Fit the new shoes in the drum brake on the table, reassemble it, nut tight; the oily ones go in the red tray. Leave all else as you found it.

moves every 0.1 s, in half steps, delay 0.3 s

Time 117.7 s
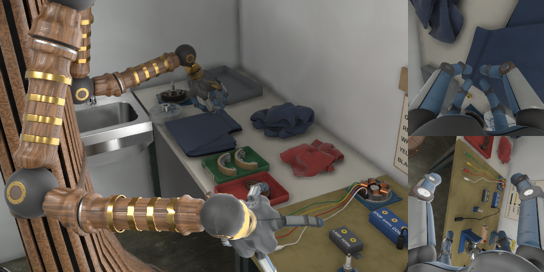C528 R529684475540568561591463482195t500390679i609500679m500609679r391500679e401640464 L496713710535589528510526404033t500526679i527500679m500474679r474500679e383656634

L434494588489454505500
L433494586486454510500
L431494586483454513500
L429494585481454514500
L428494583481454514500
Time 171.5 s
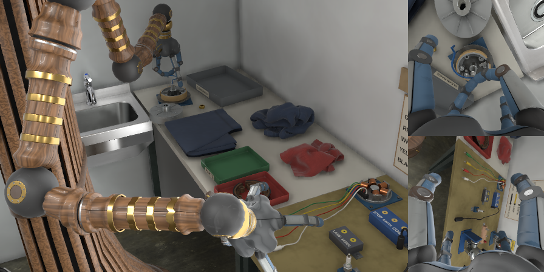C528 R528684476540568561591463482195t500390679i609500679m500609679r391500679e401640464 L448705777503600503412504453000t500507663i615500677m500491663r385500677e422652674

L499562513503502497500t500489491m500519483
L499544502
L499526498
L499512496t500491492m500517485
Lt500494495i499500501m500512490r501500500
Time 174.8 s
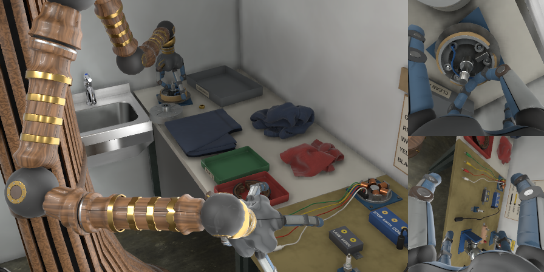C528 R528684476540568561591463482195t500390679i609500679m500609679r391500679e401641464 L449724784501600504410503457000t500507663i637500665m500491663r364500666e423650680

hold
Lt500499500i503500498m500503498
Lt500501500i502500499m500499500
Lt500502500m500498500
Lt500503500m500497500
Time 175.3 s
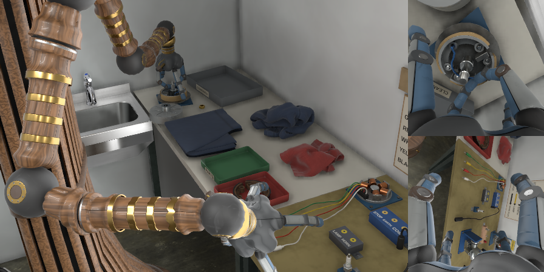C528 R528684476540568561591463482195t500390679i609500679m500609679r391500679e401640464 L449724784501600504410503457000t500507663i635500667m500491663r365500666e423650680

hold
Lt500506500i504500497m500494500r496500497
Lt500508500i507500495m500494500r493500494
Li507500494r492500493
Li506500495r493500494
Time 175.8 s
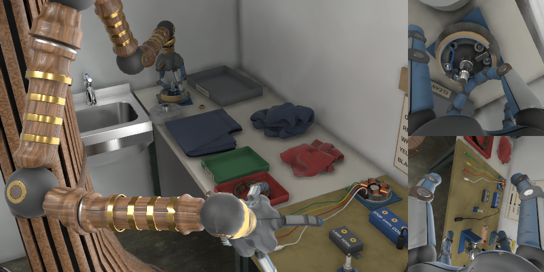C528 R528684476540568561591463482195t500390679i609500679m500609679r391500679e401640464 L449724784501600504410503457004t500511663i637500665m500488663r364500666e423650680

hold
Li504500496
Lr499500499
L499494498i503500497
L499486496i503500497
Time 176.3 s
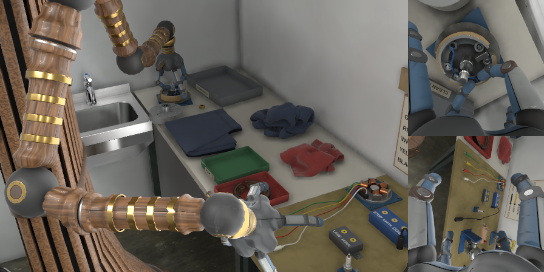C528 R528684476540568561591463482195t500390679i609500679m500609679r391500679e401640464 L449724784501600504410503457015t500518663i643500660m500483663r355500658e423650680

L499466496500496500500i503500497
L499440498500490500500i503500497
L500426494498472499500t500506500i503500497m500494500
L501430487497448497500t500511500i503500497m500488500
L504450484496428495500t500516501m500483501
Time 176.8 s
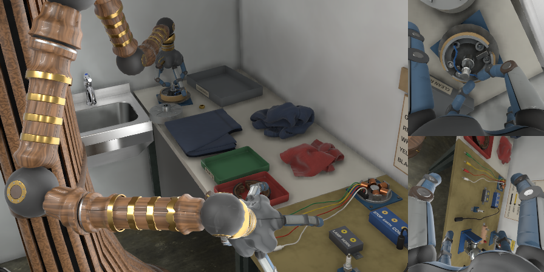C528 R528684476540568561591463482195t500390679i609500679m500609679r391500679e401640464 L449716784501600504411503454015t500518663i641500662m500483663r355500658e423650679

L505474480494416493500t500512502i503500497m500487502
L504496478494412493500i503500497
L504512478494410495500i506500494
L505530480494416495500
L505548482494424495500
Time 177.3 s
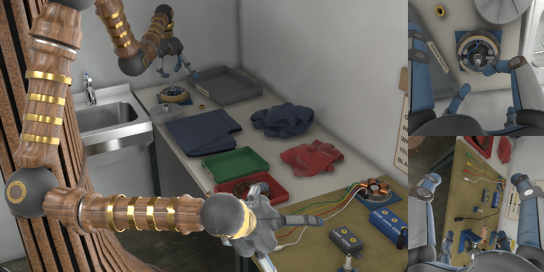C528 R528684476540568561591463482195t500390679i609500679m500609679r391500679e401640464 L451706778504600503469504405049t500534665i639500664m500466665r354500658e425651677

L502550487494444495500
L500536492497468497500
L499520496499486498500
L499508498500496500500
L498500499
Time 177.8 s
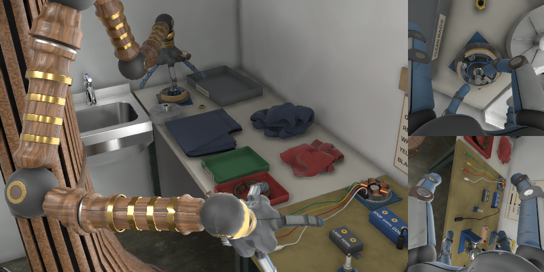C528 R528684476540568561591463482195t500390679i609500679m500609679r391500679e401640464 L452717775506600501522500402050t500535665i640500663m500465665r354500658e426652673

hold
hold
L498500501
L498510501
L498520501500502500500
L498526501
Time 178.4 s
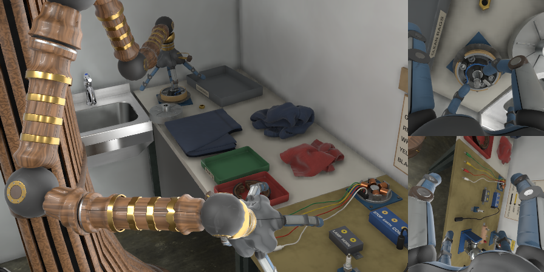C528 R528684476540568561591463482195t500390679i609500679m500609679r391500679e401640464 L452718775506600501522500403050t500535665i640500663m500465665r354500658e426652672

L498526501
L498520501
L499516498
L499514498t500500499m500499501
L497516497
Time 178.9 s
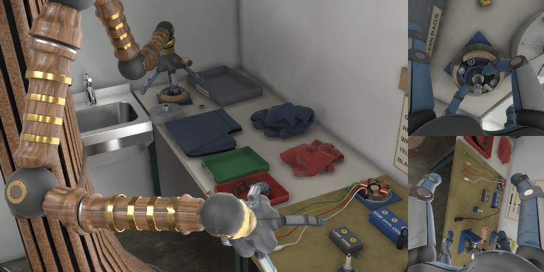C528 R528684476540568561591463482195t500390679i609500679m500609679r391500679e401640464 L452724775506600501522500402049t500534664i640500663m500466664r354500658e426652673

Lm501498502
L498514499t500502502
Lm500497503
Lt500502503
L499508498m500496504
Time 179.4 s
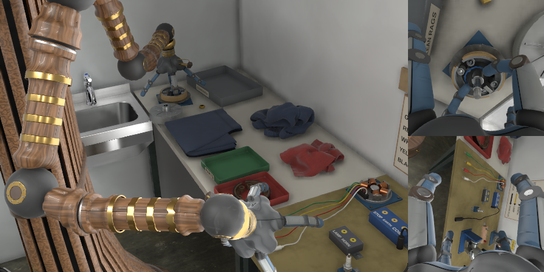C528 R528684475540568561591463482195t500390679i609500679m500609679r391500679e401640464 L452724775506600502522500402048t500534663i640500663m500467663r354500658e426652672

L499504498
L498496499t500503503m501496504
L498480499m501495504
L498466501t500501501
L500466500t500499499m500500499
L498474499m500502498
L498486499
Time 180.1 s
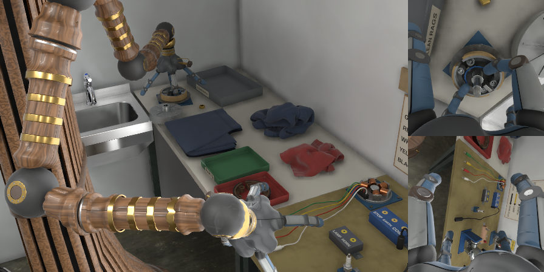C528 R529684476540568561591463482195t500390679i609500679m500609679r391500679e401641464 L452720775506600501521500402055t500536666i640500663m500462667r354500658e426652672

Lm500502499
hold
hold
hold
Lt500502503m500498502
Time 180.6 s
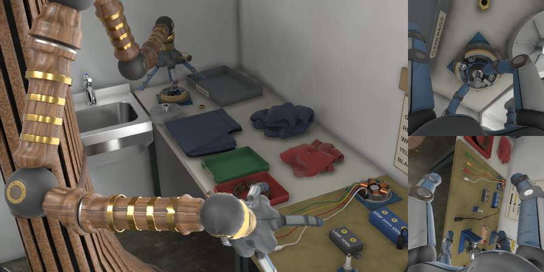C528 R528684476540568561591463482195t500390679i609500679m500609679r391500679e401640464 L452717775506600501521500402051t500535665i640500663m500465665r354500658e426652673

hold
L498494499t500501502
L497486497
L498470492502498499500
L496452487501496498500
L494440471501492498500
L490436451501486498500
L488446431501478496500
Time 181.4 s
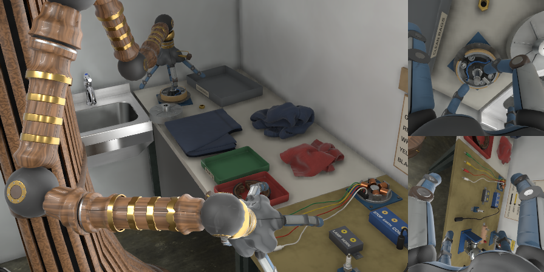C528 R528684476540568561591463482195t500390679i609500679m500609679r391500679e401640464 L451711773507600502523501403054t500537668i640500663m500463667r354500658e425653671

L484466415502474493500
L483486405502472491500
L480498404502472491500
L482512407502472491500
L483532413502474491500
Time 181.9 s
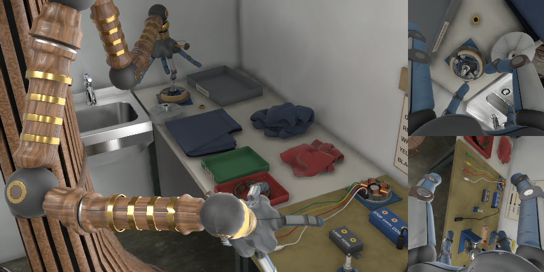C528 R528684476540568561591463482195t500390679i609500679m500609679r391500679e401641464 L449699757510599507540502408054t500537668i640500663m500463667r354500658e414658653

L488548431500480494500
L491556455498488494500
L495550476499494496500
L495536491499496498500
L498520499
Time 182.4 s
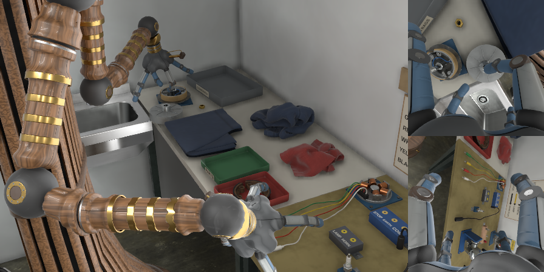C528 R528684475540568561591463482195t500390679i609500679m500609679r391500679e402640464 L445708733514598512561501420054t500537668i640500663m500463667r354500658e396658631

L498508501
hold
hold
hold
hold
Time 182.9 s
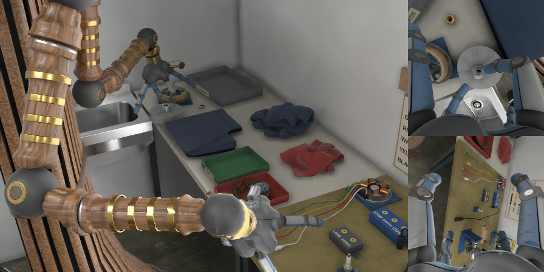C528 R528684475540568561591463482195t500390679i609500679m500609679r391500679e402640464 L445713732515598512562500421054t500537668i640500663m500463667r354500658e394657629

hold
L498502501
L498512501
L498524501
L498540501
L498552499
L498544499
L498528501
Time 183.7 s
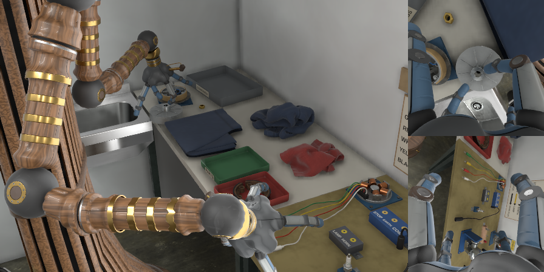C528 R528684475540568561591463482195t500390679i609500679m500609679r391500679e402640464 L445720732515598512562500421054t500537668i640500663m500463667r354500658e394657629

L498512501
hold
Lt500498497m500503496
Lt500491496m500508496
Lt500488496m500512496
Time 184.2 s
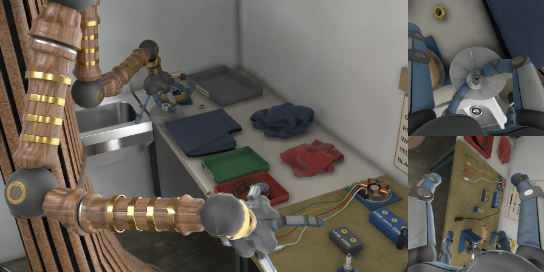C528 R528684475540568561591463482195t500390679i609500679m500609679r391500679e402640464 L445725732515598512562500421054t500537667i640500663m500463667r354500658e393657628

Lm500511498
Lm500511499
Lt500506501i505500495m500506496r501500501
Lt500497495i502500498m500516487r505500504
L498502501t500487489i499500501m500524479r508500506
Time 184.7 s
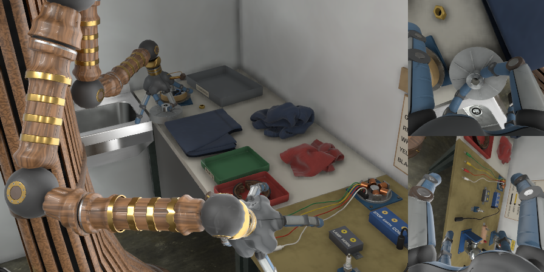C528 R528684475540568561591463482195t500390679i609500679m500609679r391500679e402640464 L445725732515598512562500421034t500527664i640500663m500473664r354500658e393657628

L499500502t500482487i495500504m500524481r508500506
L497490503t500482487i494500504m500526482r508500506
L497480503t500480485i494500504r508500506
L497470503i495500504m501527481r508500505
L496458501i492500505m501527480r508500505
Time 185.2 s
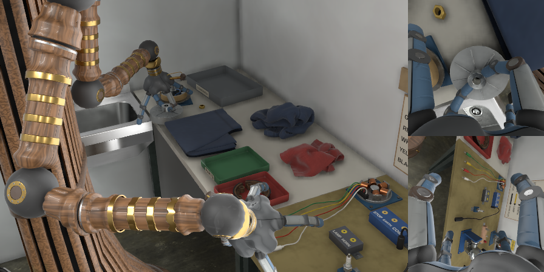C528 R529684476540568561591463482195t500390679i609500679m500609679r391500679e402641464 L445725732515598512562500421032t500529663i635500667m500477661r363500664e393657628

L498462501r508500505
L498476501i496500502r507500504
L499488502i497500502r507500504
Li496500502r508500504
hold
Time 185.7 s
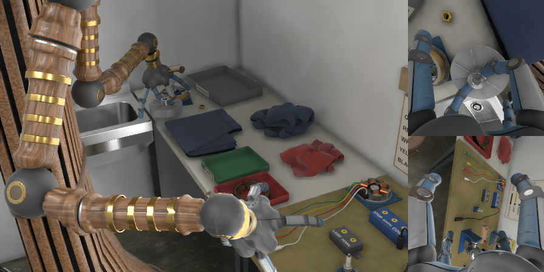C528 R528684475540568561591463482195t500390679i609500679m500609679r391500679e402641464 L445717732515598512562500421032t500529663i625500673m500477662r375500672e393657629

Lt500480484i498500501r506500503
L498496501i498500501
L497486505
L499474511
L500452521
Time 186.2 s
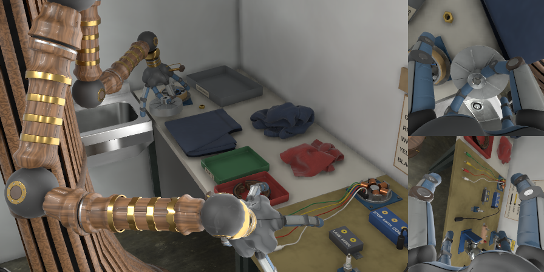C528 R529684476540568561591463482195t500390679i609500679m500609679r391500679e402641464 L445716732515598512562500421032t500529663i622500675m500477662r384500676e394657629

L501434533
L505426553
L509428574500500500500
L511450595502500501500
L514476606
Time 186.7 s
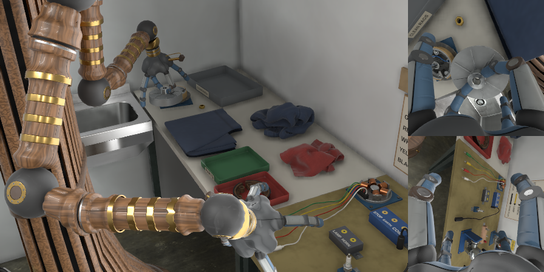C528 R528684475540568561591463482195t500390679i609500679m500609679r391500679e402641464 L446703740515598512562500421032t500529663i620500676m500477662r384500677e400658637

L513492611
L510502607502500501500
L507524581
L505544553
L501542525
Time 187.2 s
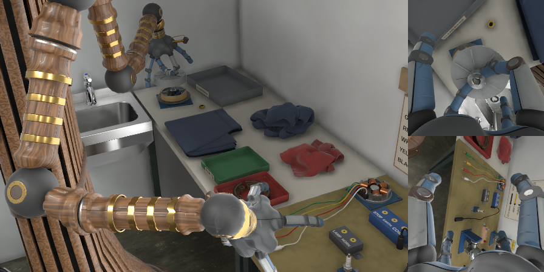C528 R529684476540568561591463482195t500390679i609500679m500609679r391500679e401641464 L450698770514598513562501421032t500529663i620500676m500477662r384500677e419656661

L500528506
L497514497
hold
L499496498502500499500
Li499500500m502527480
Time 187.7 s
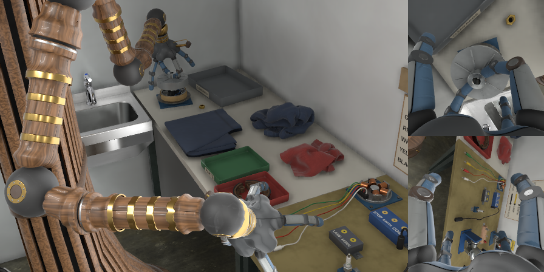C528 R528684476540568561591463482195t500390679i609500679m500609679r391500679e401640464 L450706776514598513562502421032t500529663i620500676m500477662r384500677e422655665

hold
hold
Li497500501
hold
hold
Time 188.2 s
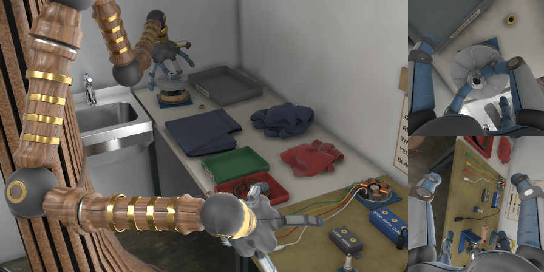C528 R528684476540568561591463482195t500390679i609500679m500609679r391500679e401640464 L450706775514598514562502421032t500529663i616500677m500477662r384500677e422655665

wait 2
L499502498
L499506498
L498508499
L498506499502500501500
L498506499
L498506499500500500500
L498508499
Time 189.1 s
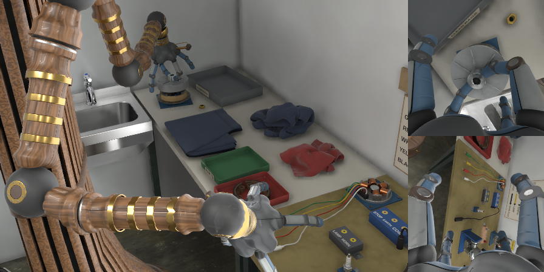C528 R528684476540568561591463482195t500390679i609500679m500609679r391500679e401640464 L450709775513598515562504421032t500529663i616500677m500477662r384500677e421655664

L498508501
L498508499
L498508499
L498508499
L498506499
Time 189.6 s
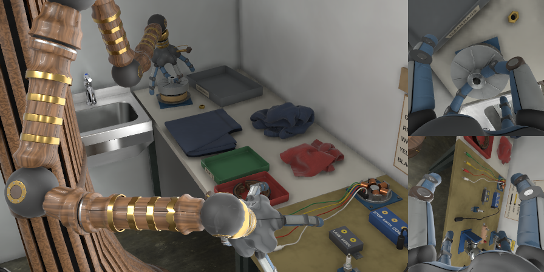C528 R528684476540568561591463482195t500390679i609500679m500609679r391500679e401640464 L450712775513598515562503421032t500529663i616500677m500477662r384500677e421655664

L498506499
L498508501
L498508501
L498508499
L499506498
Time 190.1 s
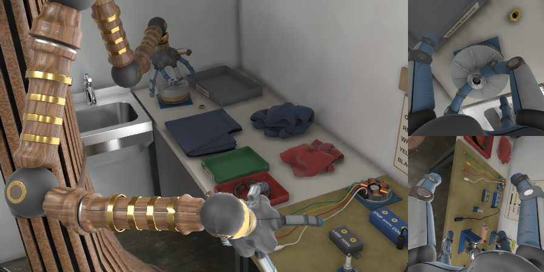C528 R528684476540568561591463482195t500390679i609500679m500609679r391500679e401640464 L450715775513598515562503421032t500529663i616500677m500477662r384500677e421655663

L499506498
L498506499
L498508499
L498506501
L498504501
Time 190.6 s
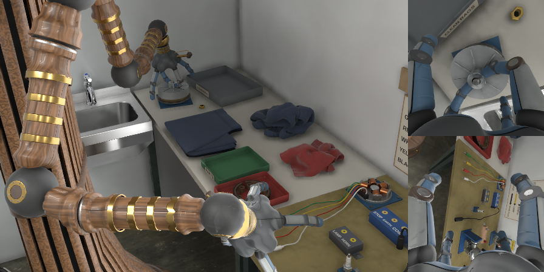C528 R528684476540568561591463482195t500390679i609500679m500609679r391500679e401640464 L450717775513598515562503421032t500529663i616500677m500477662r384500677e421655663

hold
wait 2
L499498498t500489492m501515491
Lt500501500m500501500
Lm500499500
Lt500502500m500499500
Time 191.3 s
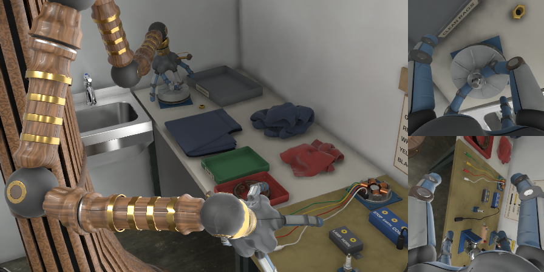C528 R528684476540568561591463482195t500390679i609500679m500609679r391500679e401640464 L450719775513598515562503421032t500529663i616500677m500477662r384500677e420655663

Lt500501499m500499499
Lt500502499m500498499
Lt500506504i512500494m500489502r487500494
Lt500507507i519500489m500486504r483500491
Lt500503503i520500488m500490504r480500488
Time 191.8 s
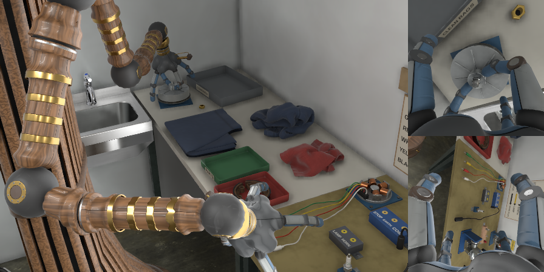C528 R528684476540568561591463482195t500390679i609500679m500609679r391500679e401640464 L450719775513598515562503421038t500532663i616500677m500474663r384500677e420655663

Lt500499499i516500489m500496502r484500489
Lt500500498i512500491r486500490
Lt500499499i508500493m500501500r491500492
Li505500496r495500495
L498498501t500501501r497500497
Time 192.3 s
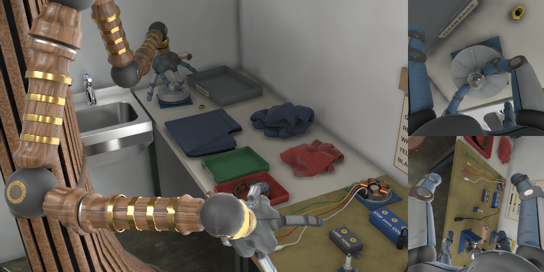C528 R528684476540568561591463482195t500390679i609500679m500609679r391500679e401640464 L450719775513598515562503421054t500536666i639500664m500462667r362500664e421655663

Li502500499
Lt500501501
hold
L498498499i501500499
L498492499
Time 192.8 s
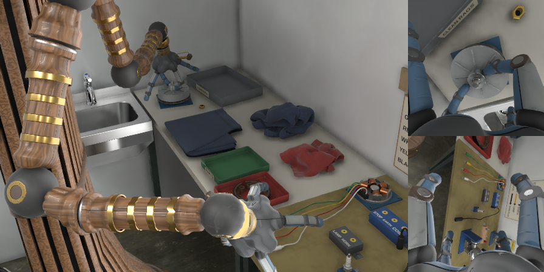C528 R528684476540568561591463482195t500390679i609500679m500609679r391500679e401640464 L450719775513598515562503421054t500537667i645500659m500463667r354500657e421655663

L498482501
L503464497500498500500
L510442491498496501500
L524436481495496504500
L540444472492494507500
L541460469492492507500
